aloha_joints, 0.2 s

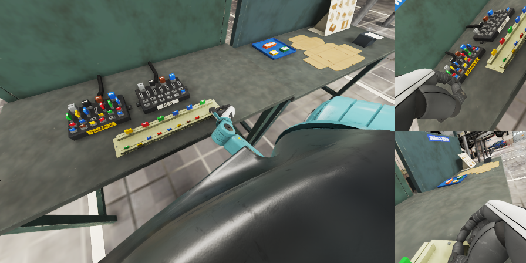R joints -15 13 -2 120 -48 -66 139, 413 -406 29, 85 -14 -50, -16 -99 0, 0, tips 18 37 106, 19 53 107, 6 43 73. L joints 78 93 -61 139 85 -63 25, 365 303 238, 0 0 -100, -91 42 0, 0, tips 33 -78 95, 29 -110 121, 6 -40 64. Torso joints 346. Base. Camera 110 -42 528, 43 -33 -84, -61 -80 0
[1.361, 1.623, -1.063, 2.432, 1.476, -1.095, 0.436, 0.00, 0.033, -0.078, 0.095, 0.029, -0.110, 0.121, 0.006, -0.040, 0.064, -0.261, 0.227, -0.031, 2.098, -0.830, -1.145, 2.418, 0.00, 0.018, 0.037, 0.106, 0.019, 0.053, 0.107, 0.006, 0.043, 0.073, 0.346, 0.000, 0.000, 0.000]

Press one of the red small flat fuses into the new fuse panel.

[1.361, 1.622, -1.063, 2.431, 1.475, -1.095, 0.436, 0.00, 0.033, -0.078, 0.095, 0.029, -0.109, 0.121, 0.005, -0.040, 0.064, -0.259, 0.227, -0.032, 2.095, -0.829, -1.144, 2.418, 0.00, 0.018, 0.033, 0.106, 0.018, 0.061, 0.107, 0.006, 0.044, 0.074, 0.346, 0.000, 0.000, 0.000]
